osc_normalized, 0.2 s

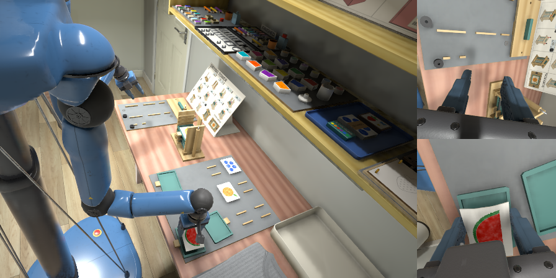R 347 -344 56, 2 13 -99, 98 -19 0, 69. L 420 379 209, 53 0 -85, 82 -23 52, 46. Base. Camera -6 -742 954, 50 58 -64, 83 -53 17

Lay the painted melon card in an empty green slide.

[0.000, 0.000, -0.095, 0.000, 0.000, 0.000, -0.47, 0.000, 0.000, 0.000, 0.000, 0.000, 0.000, 0.03, 0.000, 0.000, 0.000]
